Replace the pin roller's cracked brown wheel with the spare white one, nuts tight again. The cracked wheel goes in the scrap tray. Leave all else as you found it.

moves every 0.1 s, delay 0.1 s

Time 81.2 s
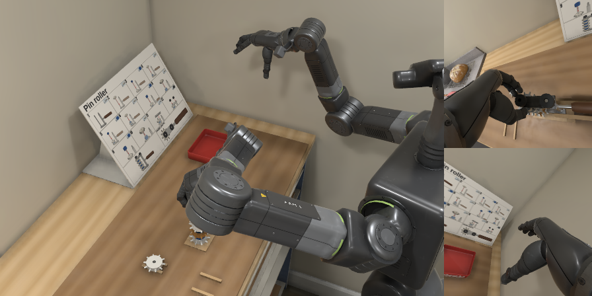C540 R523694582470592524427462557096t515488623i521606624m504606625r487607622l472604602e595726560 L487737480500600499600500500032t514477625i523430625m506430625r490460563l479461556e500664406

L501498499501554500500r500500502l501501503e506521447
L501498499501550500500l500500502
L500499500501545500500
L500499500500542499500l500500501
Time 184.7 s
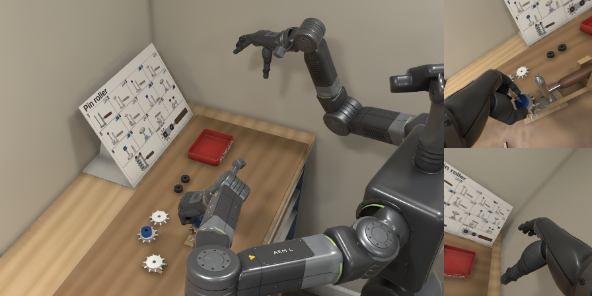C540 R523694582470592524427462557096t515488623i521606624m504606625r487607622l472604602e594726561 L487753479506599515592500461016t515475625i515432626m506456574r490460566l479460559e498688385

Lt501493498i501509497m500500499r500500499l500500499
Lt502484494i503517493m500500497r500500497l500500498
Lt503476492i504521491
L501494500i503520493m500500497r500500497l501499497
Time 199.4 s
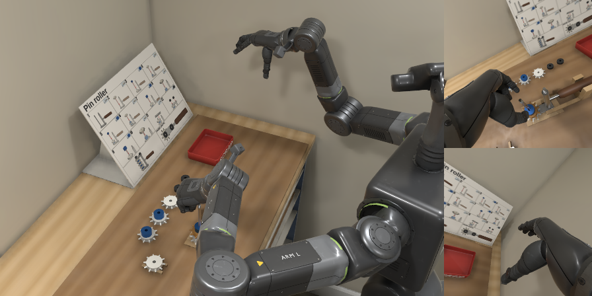C540 R523694582470592524427462557096t515488623i521606624m504606625r487607622l472604602e594726561 L487742479510597523592500462029t515484624i515423626m507456574r490460566l479460559e501685380

L502538500e496511506
L502533500
L501524500
L501515500
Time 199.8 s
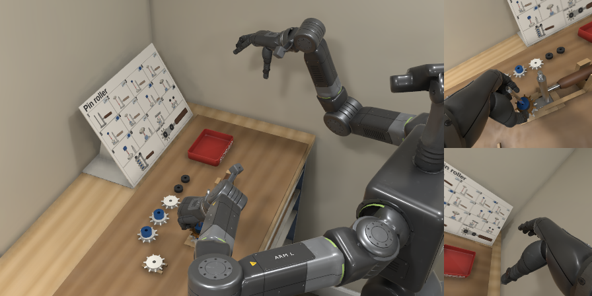C540 R523694582470592524427462557096t515488623i521606624m504606625r487607622l472604602e594726561 L487757479510597523592500462029t515484624i515423626m507456574r490460566l479460559e499690382

hold
hold
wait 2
Lt500497500i500504500
Lt500491500i500509500
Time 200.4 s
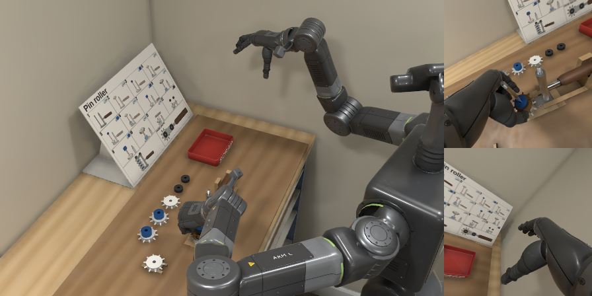C540 R523694582470592524427462557096t515488623i521606624m504606625r487607622l472604602e594726561 L487759479510597523592500462029t515484624i515423626m507456574r490460566l479460559e499692382

Lt500488500i500513500
Lt500489500i501513500
Lt500489500i501512500
Lt501496499i501506498
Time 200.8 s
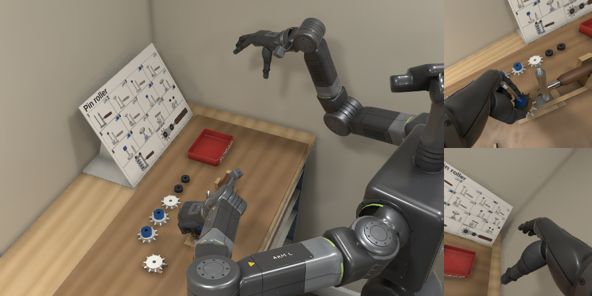C540 R523694582470592524427462557096t515488623i521606624m504606625r487607622l472604602e594726561 L487759479510597523592500462015t515475625i515433626m507456574r490460566l479460559e499692382

Lt501488496i502514495m500500498r500499498l500500499
Lt503479493i504522491m500500497r500500497l500500497
L501498500t503476492i504522492
L501490500t503475492i504523492m500500497r500500497
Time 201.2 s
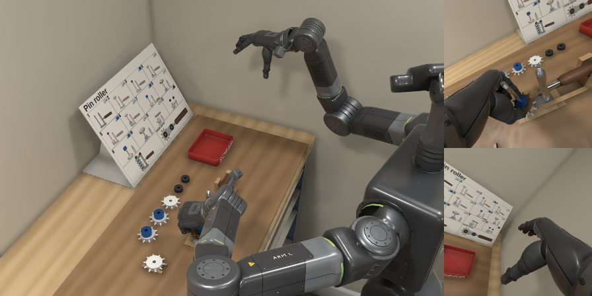C540 R523694582470592524427462557096t515488623i521606624m504606625r487607622l472604602e594726561 L487759479510597523592500462014t515475624i515436625m507456573r490459564l479460558e499692382

L501480500t502482495i502516495m500500497r500500497l501499498
L502470500t501489497i501511497m500500497l501499498
L502464500t502487497i502514496m500500497r500500497l501499498e504485495
L502460500t502489498i502511497m500500497l500500498
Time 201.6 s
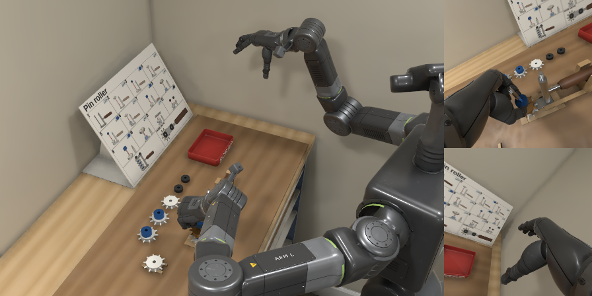C540 R523694582470592524427462557096t515488623i521606624m504606625r487607622l472604602e594726561 L487753479509597523593500462014t515474624i515435626m507456569r490460561l479460555e500690381

L501461500m500500497r500499497l500500498
L501461500t501488497m500500497l500500498
L501464501i501511497m500500497l500499498
L498471505r499499498
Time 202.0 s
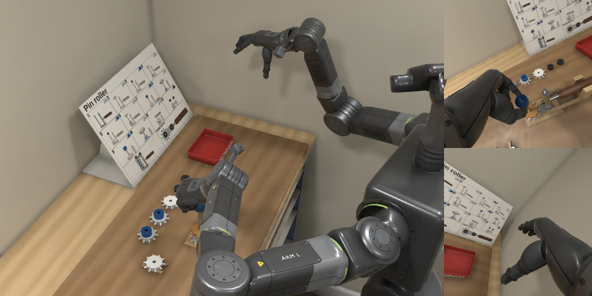C540 R523694582470592524427462557096t515488623i521606624m504606625r487607622l472604602e594726561 L487737479509597523592500462014t515475625i516435626m507456565r491459558l479459553e501684379

L494479512
L487489523e493489522
L480497533m500499499r500498499e490490532
L475502540e489492540
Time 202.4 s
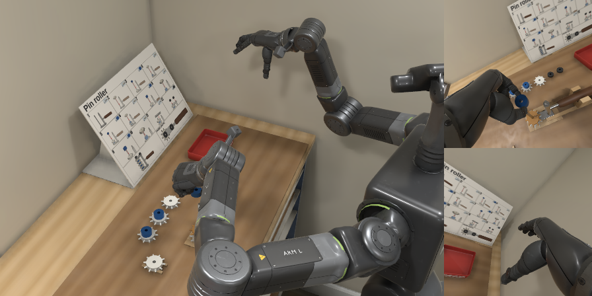C540 R523694582470592524427462557096t515488623i521606624m504606625r487607622l472604602e594726561 L484728484510597523592500462014t515475624i515435626m507456563r490458556l478458551e500680384

L473504543t501486497i502514496e490496542
L473505543t502483496i503516495e492498544
L474507542t502481495i503518494e494500543
L477517536t502479494i503520493
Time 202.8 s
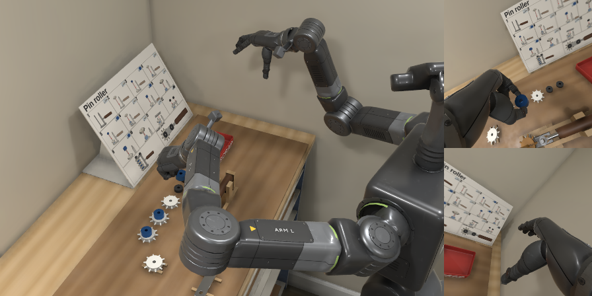C540 R523694583470592524427462557096t515488623i521606624m504606625r487607622l472604602e594726561 L472730501510597523592499462015t515475624i515435626m507455562r490457556l478458551e496678401

L481530529t502477493i503522492
L488543517t502476493i504523492
L494549508
L499552501e497522508
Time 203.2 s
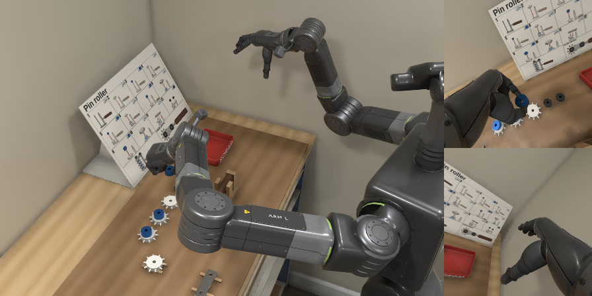C540 R523694583470592524427462557096t515488623i521606624m504606625r487607622l472604602e594726561 L464741513510597523592499462014t515474624i515436626m507455562r490457556l478458551e494683414

L501549500
L502540499t502479494i504521493
L501530499t501486496i502515495
L501518499t501490498i502511497
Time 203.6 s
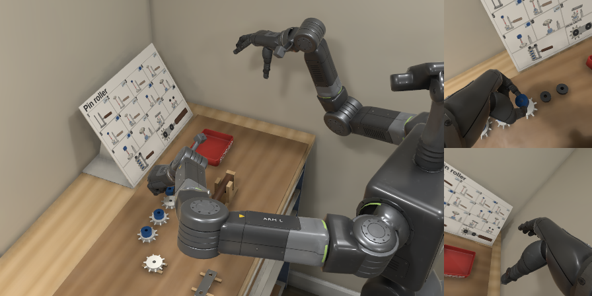C540 R523694582470592524427462557096t515488623i521606624m504606625r487607622l472604602e594726561 L464761513510597523592500462013t515474624i515436626m507455562r490457556l478458551e493692417

L501511500
L501505500
Lt501488497i501511497
hold
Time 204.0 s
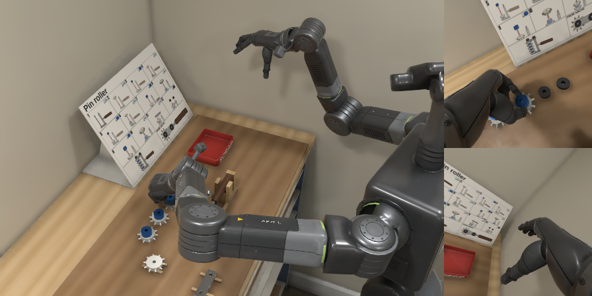C540 R523694582470592524427462557096t515488623i521606624m504606625r487607622l472604602e594726561 L463767513510597523592500462015t515475625i516435626m507455562r490457556l478458551e493695418

hold
Lt501494499i501506499
Lt500501500i501500500
Li501499500
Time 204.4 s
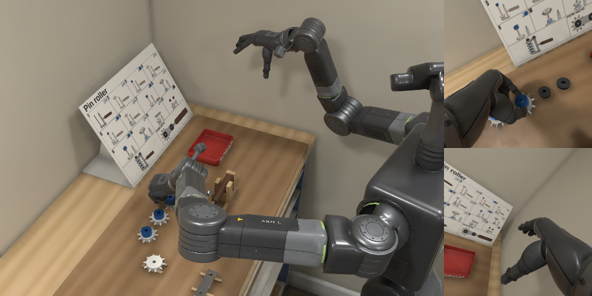C540 R523694582470592524427462557096t515488623i521606624m504606625r487607622l472604602e594726561 L463767513510597523592500462015t515475624i515435626m507455562r490457556l478458551e493695418

Lt500502500i500499500
Lt500502500i500498500
Lt500503500i500497500
Lt500507500i500491500m500501504r500502504l500500502
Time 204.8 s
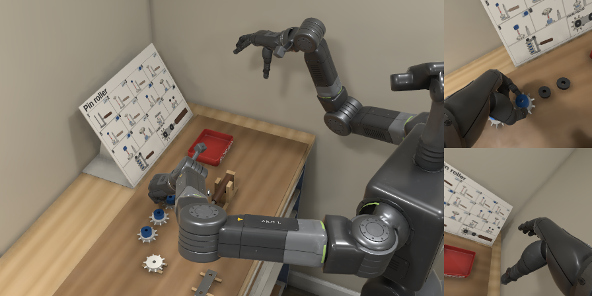C540 R523694582470592524427462557096t515488623i521606624m504606625r487607622l472604602e594726561 L463767513510597523592500462018t515477625i515433626m507455562r490457556l478458551e493695418

Lt500512500i500487500m500502507l500501503
Lt500515500i500484500m499502508r500502507l501503504
Lt500509500i500489499m499501507r500500504l501502505
Lm499500505r500500504l500500503
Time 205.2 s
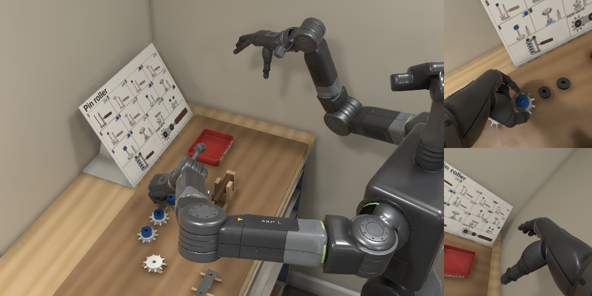C540 R523694582470592524427462557096t515488623i521606624m504606625r487607622l472604602e594726561 L463767513510597523592500462034t515488625i515420626m507457569r490459560l478460554e493695418

Lm500499503r500500502l500500503
Lm500499502r500500502
Lr500500502l500500502
L501494500l500500502
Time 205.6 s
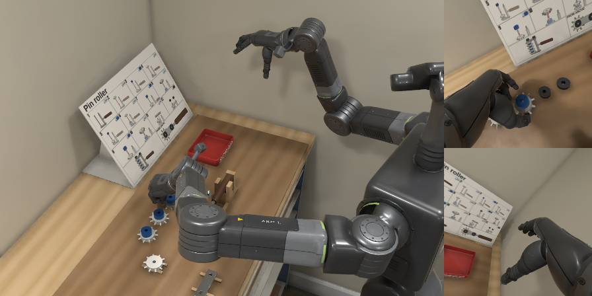C540 R523694582470592524427462557096t515488623i521606624m504606625r487607622l472604602e594726561 L463767513510597523592500462042t515492625i515414625m506456574r490459564l479461558e493695418

L501484500r500501501
L501470500r500501501e501483498
Re500500500 L501458499e502477495
L502449499e503475493
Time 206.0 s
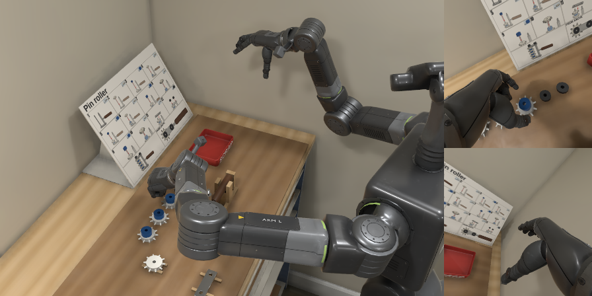C540 R523694582470592524427462557096t515488623i521606624m504606625r487607622l472604602e594726561 L463759514509597523592500462042t515492625i515414625m506456574r490460566l478461560e493692417

L503446498e503477494
L505447493e504477489
L511451485500501500500e504480481
L519463473e505484470
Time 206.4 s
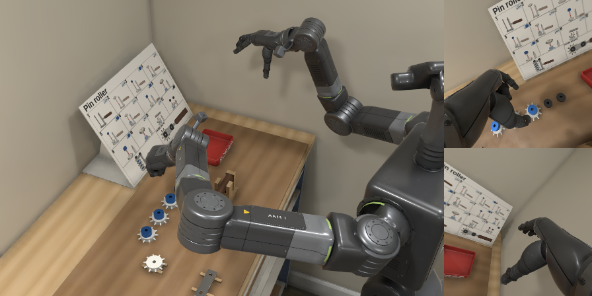C540 R523694583470592524427461557096t515488623i521606624m504606625r487607622l472604602e595726561 L465738512509597523592500462042t515492625i515414625m506456574r490460566l478461560e494682414

L525474463
L529488456501500499500
L531493454
L531496454501501499500
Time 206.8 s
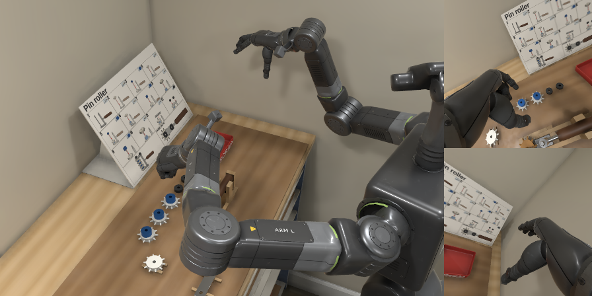C540 R523694582470592524427462557096t515488623i521606624m504606625r487607622l472604602e594726561 L475729497510596525592501462042t515492625i515414625m506456574r490460566l478461560e496678398

L529497458e513505457
L524503466
L517515477
L510527488
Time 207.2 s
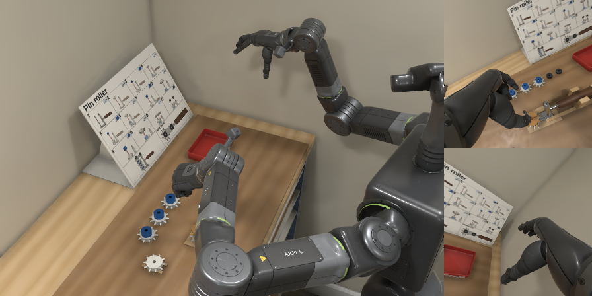C540 R523694582470592524427462557096t515488623i521606624m504606625r487607622l472604602e594726561 L485730481510596526592501461042t515492625i515414625m506456574r490460566l478461560e501681381

L504535496
L502539499
L501541500
L502540500e496511505
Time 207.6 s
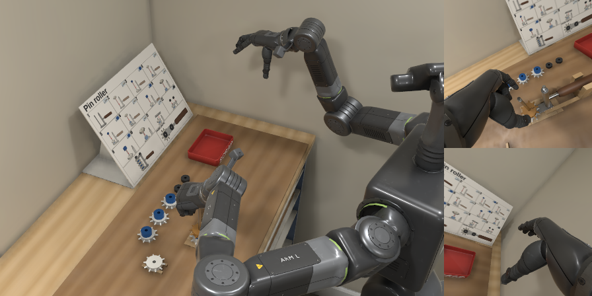C540 R523694582470592524427462557096t515488623i521606624m504606625r487607622l472604602e594726561 L487745479511596525592500461042t515492625i515414625m506456574r490460566l478461560e501686378

L502539500
L501533500
L501524500
L501514500
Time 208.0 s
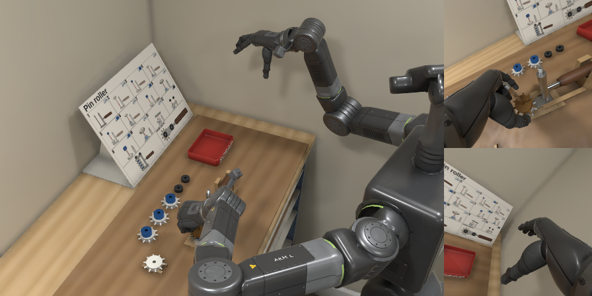C540 R523694582470592524427462557096t515488623i521606624m504606625r487607622l472604602e594726561 L487760479511596525592500461042t515492625i515414625m506456574r490460566l478461560e499692381

L501506500
hold
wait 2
L502498500t500496500i500507500
Lt500490500i500512500
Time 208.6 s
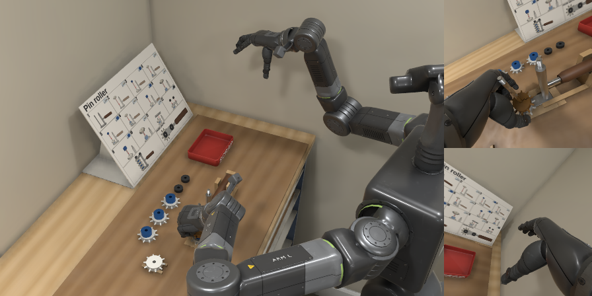C540 R523694582470592524427462557096t515488623i521606624m504606625r487607622l472604602e594726561 L487763479511596525592500461042t515492625i515414625m506456574r490460566l478461560e499693382

Lt500490500i500512500
L502499500t500490500i500512500
Lt500491500i500511500
Lt500491500i499505501
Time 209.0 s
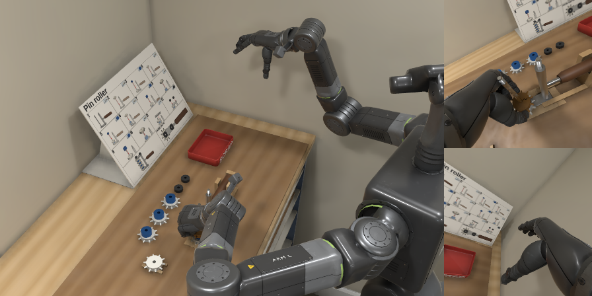C540 R523694582470592524427462557096t515488623i521606624m504606625r487607622l472604602e594726561 L487762479510596525592500461026t515482625i515427625m506456574r490460566l478461560e499693382

Lt501494498i501507498m500500499r500500499l501500499
Lt501485496i502516495m500500497r500500497l501500497
Lt502478494i503525492
L501499500i503523493m500500497r500500497
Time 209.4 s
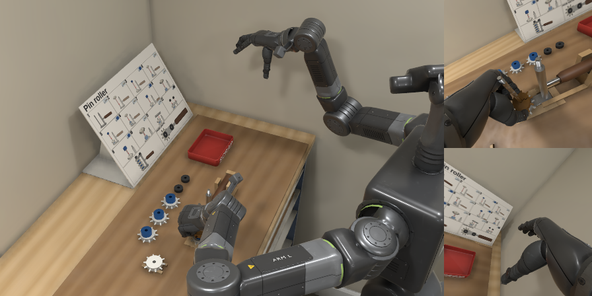C540 R523694582470592524427462557096t515488623i521606624m504606625r487607622l472604602e594726561 L487762479510596525592500461024t515481624i515429625m506456573r490460565l479461559e499693382

Re504498498 L501497500t502475494i503525493m500500497r500500497l501500497e500494500
L502488499i504524493m500500497e500492499
L502478500m500500497r500500497e503489496
L502469499m500500497r500500497l500500498e504488494
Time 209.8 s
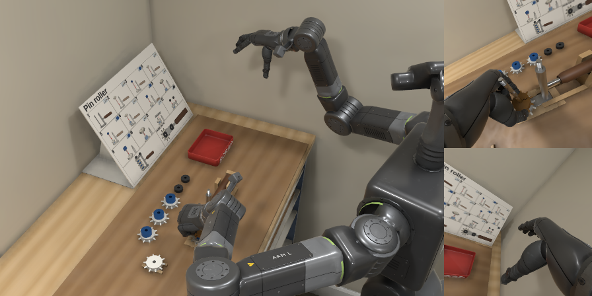C540 R523693582470592524427461557096t515488623i521606624m504606625r487607622l472604602e595725560 L487761479510596525592500461023t515481624i514430625m506456569r490460561l479461555e499691381

L501460500
L501455500m500500497r500499497l500500498
L502456500
L502457500m500500497l500499498
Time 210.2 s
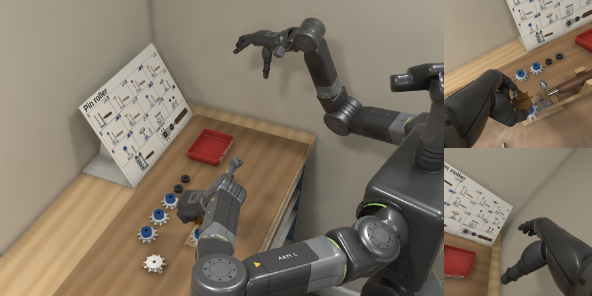C540 R523694582470592524427462557096t515488623i521606624m504606625r487607622l472604602e594726561 L487747479510596525592500461023t515481624i515430625m506456566r491460558l479461553e501686379

L501460501
L501468507m500499498r499499499e500485506
L502477516500499500500e496483516
L503488531r499498499l500499499e491482532
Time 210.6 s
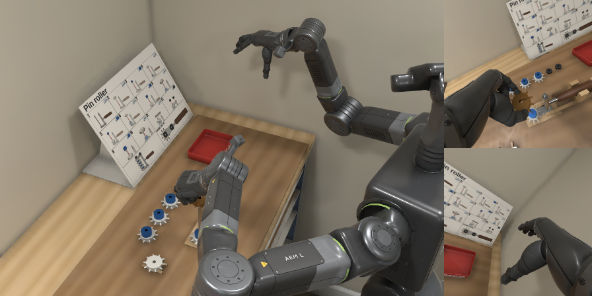C540 R523694582470592524427462557096t515488623i521606624m504606625r487607622l472604602e594726561 L487731480510596525592500461023t515481624i515430625m506456563r490459557l479460551e502681378

L503497544
L504503553
L504505555
L504508555
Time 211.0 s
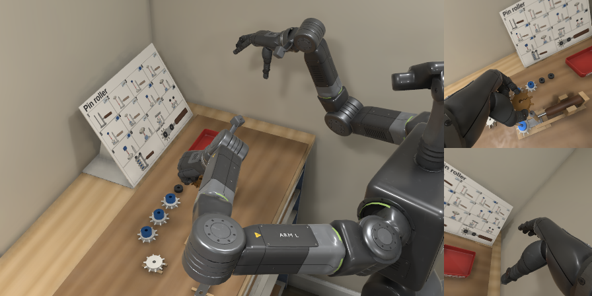C540 R523694582470592524427462557096t515488623i521606624m504606625r487607622l472604602e595726561 L487729496511596525592500461023t515481624i515430625m506455562r490457556l478459551e498675395

L504511554e498498558
L504514553
L504516554
L503517553
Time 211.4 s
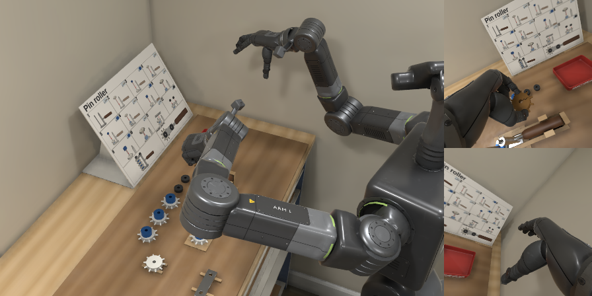C540 R523694582470592524427461557096t515488623i521606624m504606625r487607622l472604602e595726561 L488734519511596525592500461023t515481624i515430625m506455562r490457556l478459551e496675419

L503517553e510511553
L502516553
L502517553
L503517553
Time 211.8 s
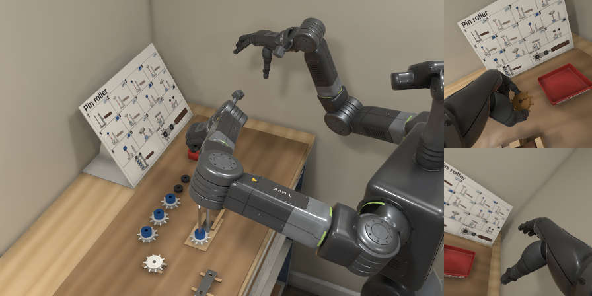C540 R523694583470592524427462557096t515488623i521606624m504606625r487607622l472604602e595726561 L489741541511596524592500461023t515481624i515430625m506455562r490457556l478459551e500679441

L503517552
L502520546
L501523538e527525539
L500523523e520520526
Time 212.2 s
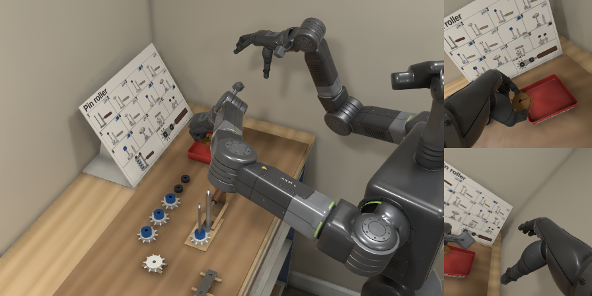C540 R523694583470592524427462557096t515488623i521606624m504606625r487607622l472604602e595726561 L490749562511596524592499461023t515481624i515430625m506455562r490457556l478459551e509689462

L499519509e511513514
L498511500e503509503
Le501503501
hold
